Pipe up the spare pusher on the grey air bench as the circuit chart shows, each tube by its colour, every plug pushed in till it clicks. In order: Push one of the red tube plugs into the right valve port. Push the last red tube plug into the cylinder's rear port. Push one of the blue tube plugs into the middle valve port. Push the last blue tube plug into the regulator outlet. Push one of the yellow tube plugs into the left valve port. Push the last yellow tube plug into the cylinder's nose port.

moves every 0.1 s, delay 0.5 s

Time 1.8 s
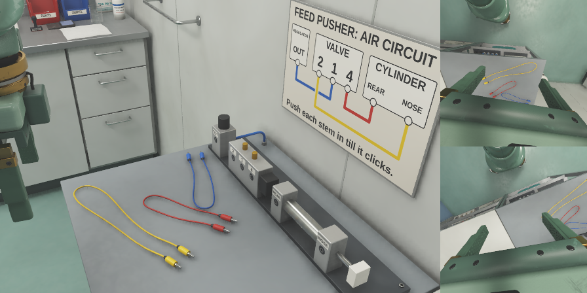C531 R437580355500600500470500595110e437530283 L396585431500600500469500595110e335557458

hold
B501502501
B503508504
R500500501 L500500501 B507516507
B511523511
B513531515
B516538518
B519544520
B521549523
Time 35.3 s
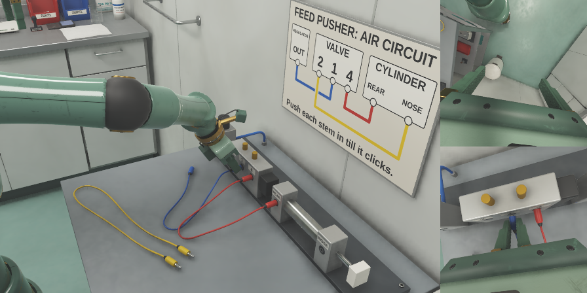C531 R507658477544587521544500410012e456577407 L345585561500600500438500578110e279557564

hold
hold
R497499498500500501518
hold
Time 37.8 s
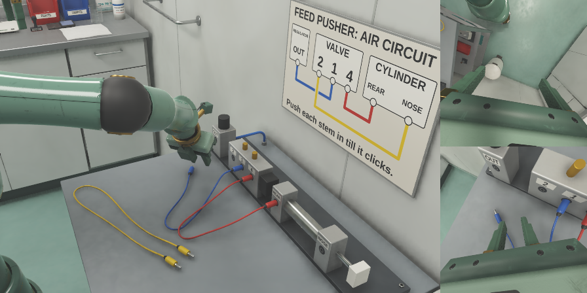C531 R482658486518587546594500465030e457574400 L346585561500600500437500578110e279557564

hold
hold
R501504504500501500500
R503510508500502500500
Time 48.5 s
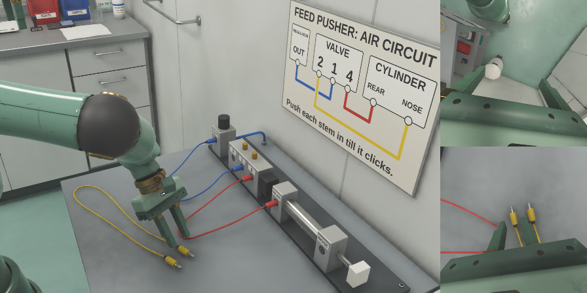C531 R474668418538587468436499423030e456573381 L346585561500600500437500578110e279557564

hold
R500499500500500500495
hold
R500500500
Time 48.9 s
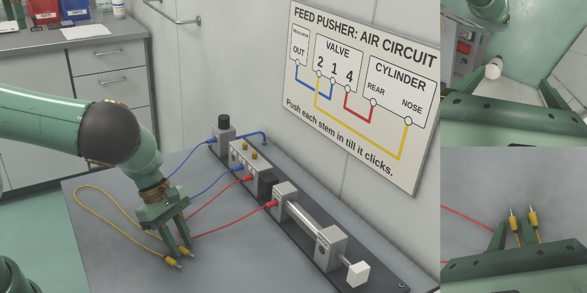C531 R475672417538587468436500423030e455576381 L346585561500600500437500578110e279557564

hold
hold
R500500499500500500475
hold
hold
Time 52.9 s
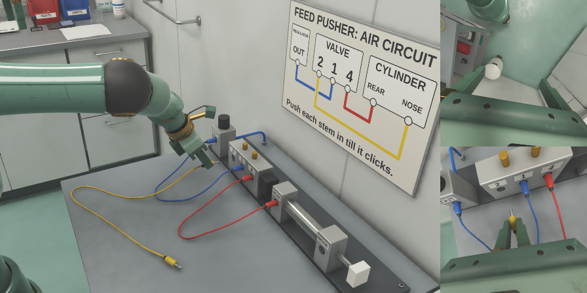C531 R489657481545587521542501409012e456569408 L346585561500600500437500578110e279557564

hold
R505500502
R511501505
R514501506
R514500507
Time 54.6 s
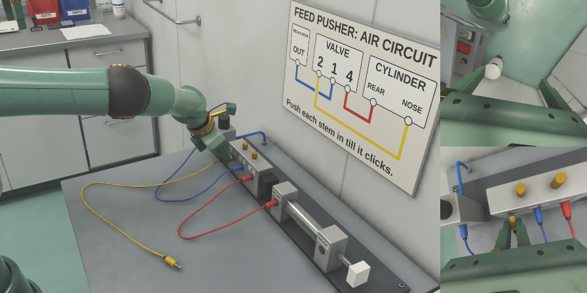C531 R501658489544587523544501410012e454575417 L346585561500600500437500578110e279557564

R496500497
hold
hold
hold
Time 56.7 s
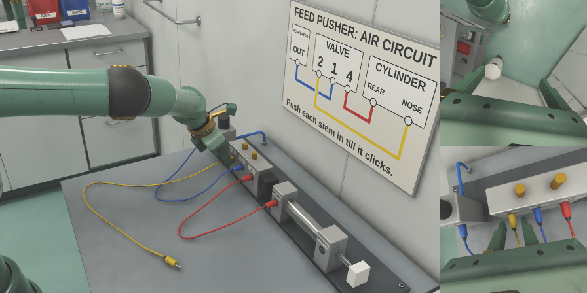C531 R500657488544586523544502410030e455573415 L346585561500600500437500578110e279557564

R477506448499527501500
R477506447499528501500
R477505448499528501500e500497483
R476506447499528501500
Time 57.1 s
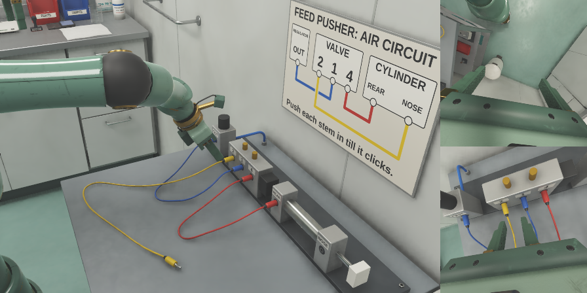C531 R493649478547586518534501406030e457566407 L346585561500600500437500578110e279557564

R476506447499528500500
R476509448499528500500
R476512449499527501500
R478516454499521501500
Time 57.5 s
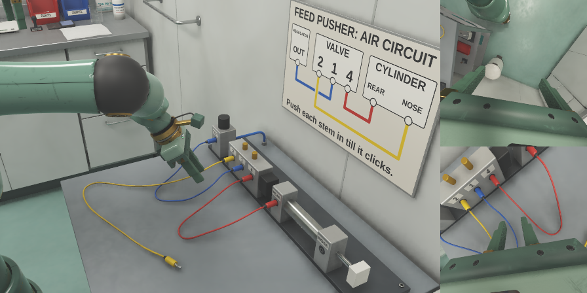C531 R483651456550587499496501400030e457564396 L346585561500600500437500578110e279557564

R480518460499515501500e497507482
R486515471499508500500e497507487
R492510484499503500500e498506492
R496505493e499503497
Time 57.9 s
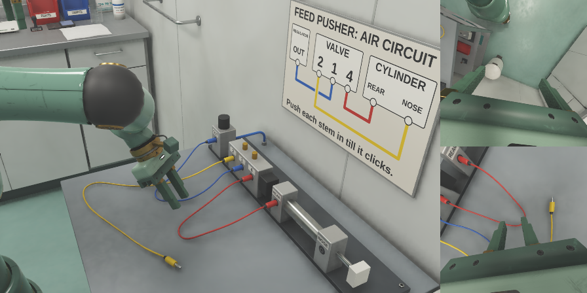C531 R472654434546587479456501410030e457565386 L346585561500600500437500578110e279557564

hold
hold
hold
R503502497
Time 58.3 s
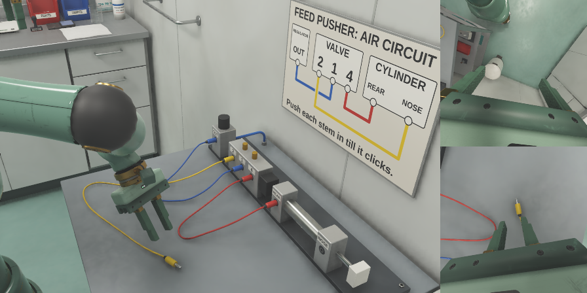C531 R464660417539587469437501423030e455569378 L346585561500600500437500578110e279557564

R506505494
R509510490
R512514488
R510515490
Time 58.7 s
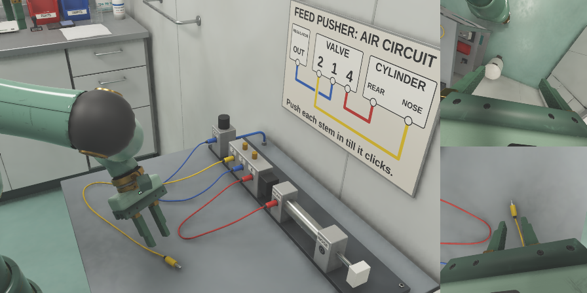C531 R463662415539587468436500423030e455569377 L346585561500600500437500578110e279557564

R506514494
R503511497
R502507499
R500503500
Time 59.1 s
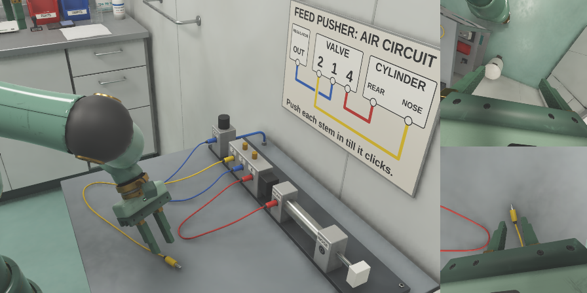C531 R466665412538587468436500423030e455571376 L346585561500600500437500578110e279557564

R500501500
hold
R500499500500500500495
hold
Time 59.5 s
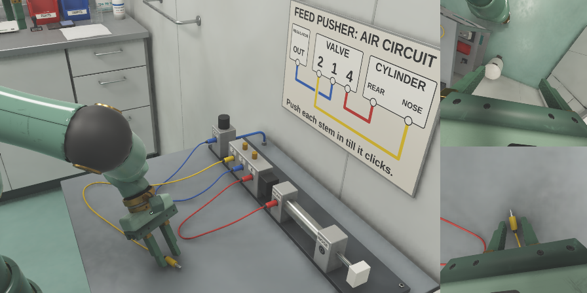C531 R469671409538587468436500423030e454574375 L346585561500600500437500578110e279557564

hold
R499500499500500500475
hold
hold
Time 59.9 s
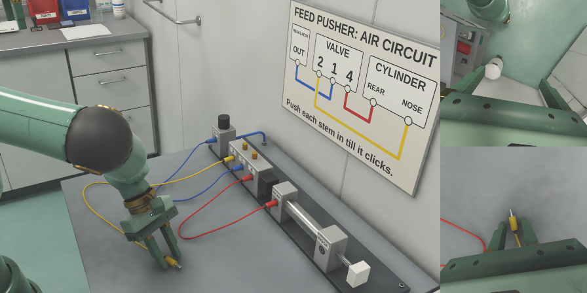C531 R469672409538587468436500423028e454574375 L346585561500600500437500578110e279557564

R500500500
hold
hold
R500495500
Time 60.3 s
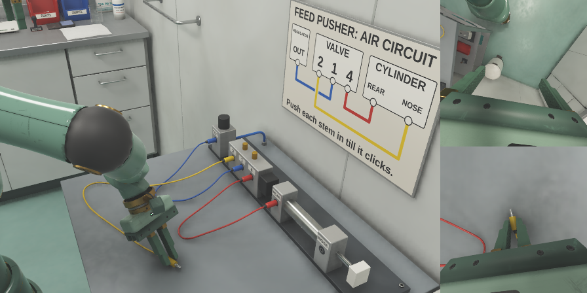C531 R469671409539587468436500423012e454574375 L346585561500600500437500578110e279557564

R501489500500499500500
R505480499500495500500
R509473498500491500500
R514473498500487500500
R518477497500485499500
R516484497500490499500e492496481
R511490498500495500500e494502487
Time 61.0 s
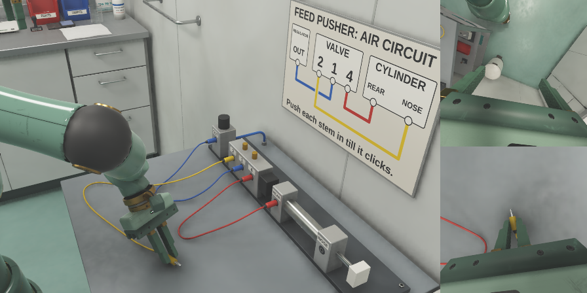C531 R469668409539587468437500422012e453572372 L346585561500600500437500578110e279557564

R506496499
hold
hold
hold
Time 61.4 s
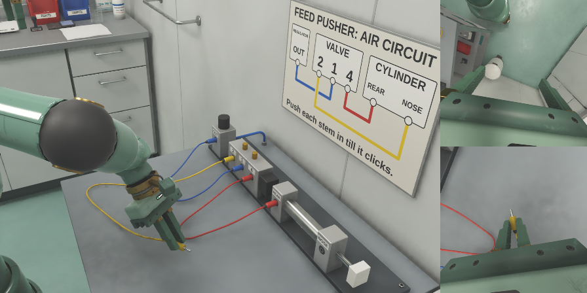C531 R475658409544587476452500413012e451567364 L346585561500600500437500578110e279557564

R506499498
R514498496499498499500
R526497492497492498500
R536496489495485498500e494502489
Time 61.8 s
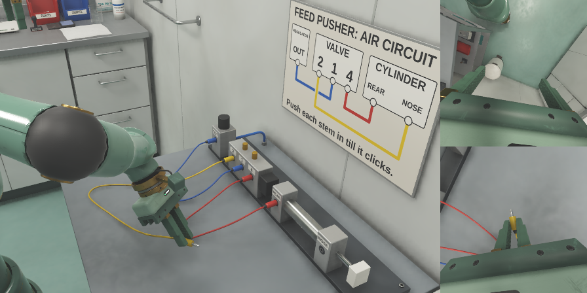C531 R478656408544587478455500410012e449567361 L346585561500600500437500578110e279557564

R543496488492479497500e494503489
R546495488490474497500
R547495488489472498500
R547495489489472498500e496503494
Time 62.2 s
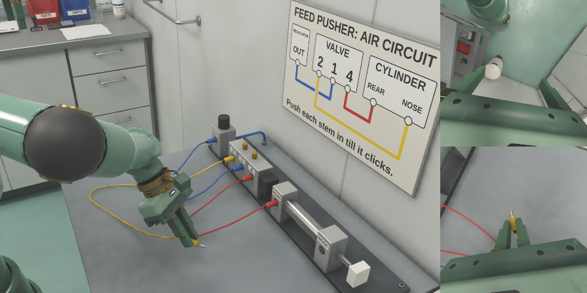C531 R482656407546586478458499409012e449567360 L346585561500600500437500578110e279557564

R547498490489473499500
R546502490488474501500
R543506494489477501500
R539509498492482501500
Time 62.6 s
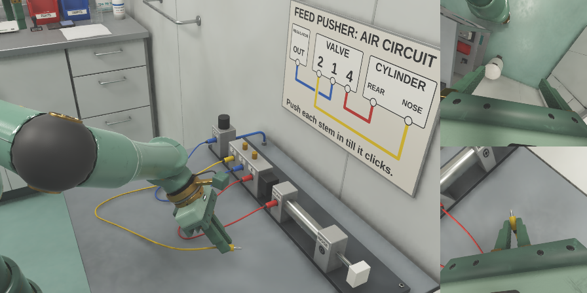C531 R502654402554583484490487401012e447568357 L346585561500600500437500578110e279557564

R528509500495490501500
R517506501498496500500
R507503501
hold
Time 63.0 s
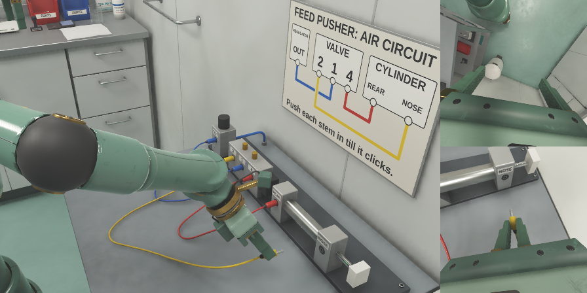C531 R524655397558581493532469411012e449569360 L346585561500600500437500578110e279557564

hold
R506499503
R512499506
R514499507
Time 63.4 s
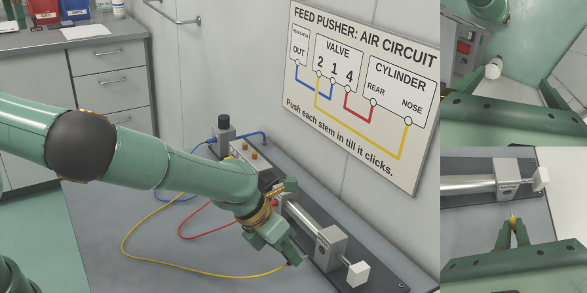C531 R533658397558581495541466415012e451572366 L346585561500600500437500578110e279557564

R513499507
R511499506
R508499504
R506499503
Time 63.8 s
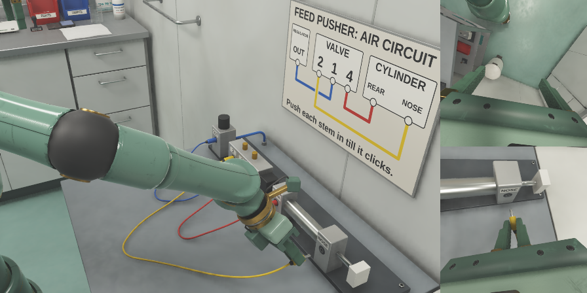C531 R536658398558581495541466415012e453573370 L346585561500600500437500578110e279557564

R506499503
R507500503
R508500504
R509500504
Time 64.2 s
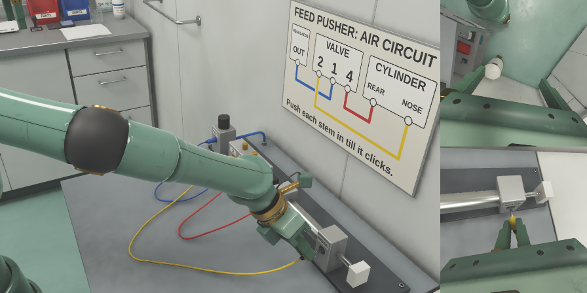C531 R540658401558581495541466415012e454574374 L346585561500600500437500578110e279557564

R509500504
hold
hold
R501500500
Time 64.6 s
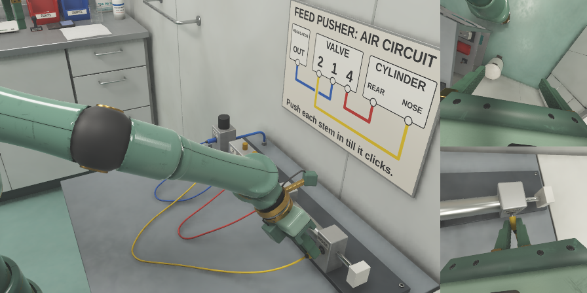C531 R543658402558581495541466415012e455576379 L346585561500600500438500578110e279557564

R497500498
hold
R497500499
hold
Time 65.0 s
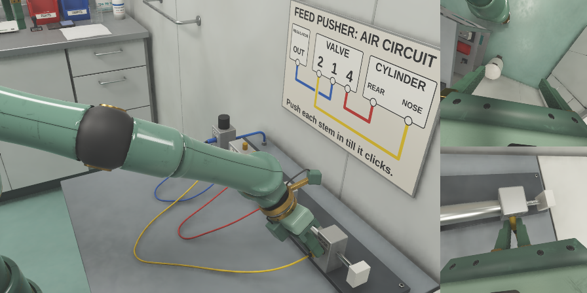C531 R544657402557582494541466415012e455577381 L345585561500600500438500578110e279557564

hold
R497500499500500501518
hold
hold
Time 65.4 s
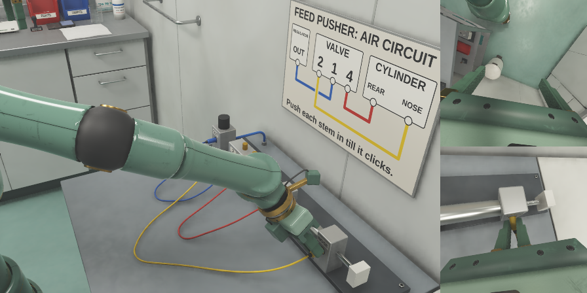C531 R544658402558581495541465415012e455576379 L346585561500600500437500578110e279557564

hold
hold
hold
hold
R497493498
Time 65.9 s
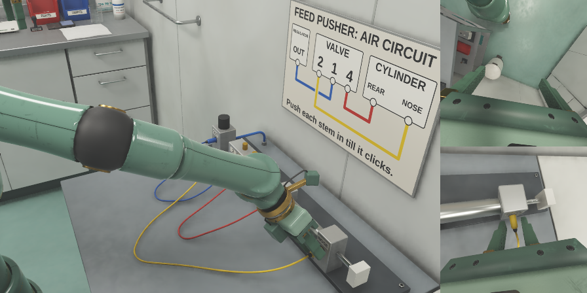C531 R543658402558581495541466415030e455576379 L346585561500600500437500578110e279557564

R493486496
R485474493
R478465489
R470459484
R464458481500500500500
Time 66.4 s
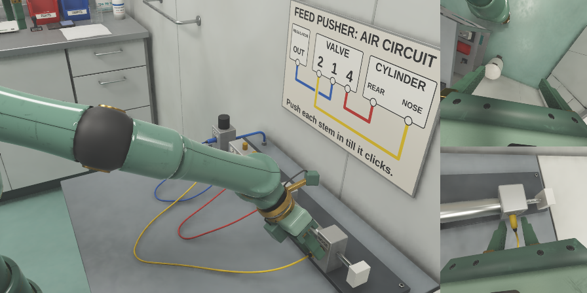C531 R543657402558581495541466415030e455576379 L346585561500600500437500578110e279557564

R464461481
R468467484
R478477489
R487486493
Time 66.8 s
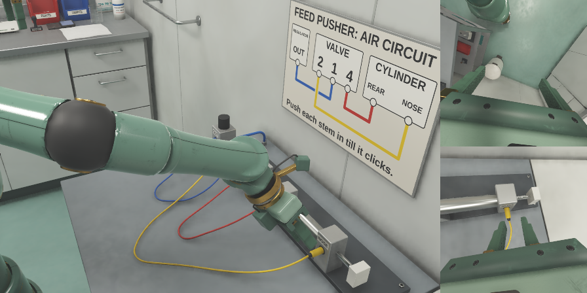C531 R536645398558581495541466415030e452568367 L346585561500600500437500578110e279557564

R494494497
hold
hold
hold
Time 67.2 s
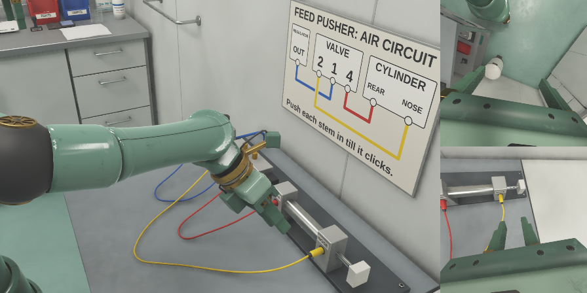C531 R521630391558581495541466415030e440564347 L346585561500600500437500578110e279557564

hold
R500499499
hold
hold
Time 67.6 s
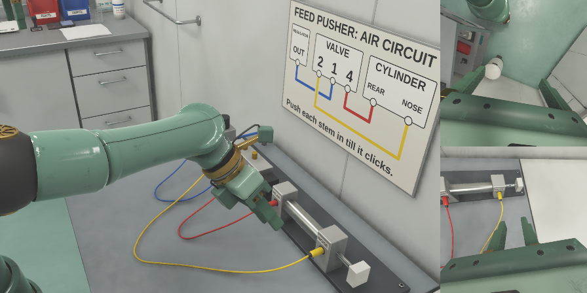C531 R519628390558582495541466415030e437565343 L346585561500600500437500578110e279557564

hold
hold
hold
hold
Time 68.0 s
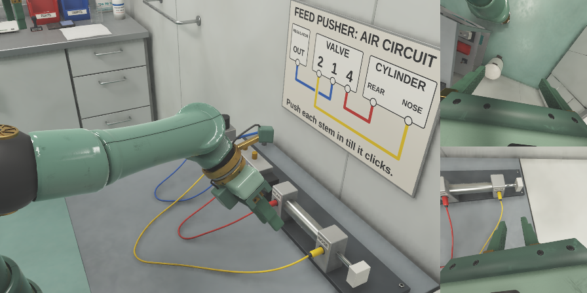C531 R519628390557582495541466415030e437565343 L346585561500600500437500578110e279557564

hold
hold
hold
hold
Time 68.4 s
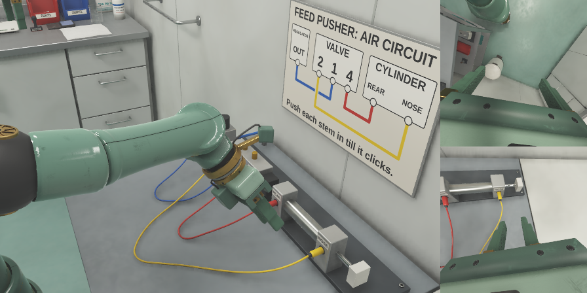C531 R519628390557582495541466415030e437565343 L346585561500600500437500578110e279557564

done
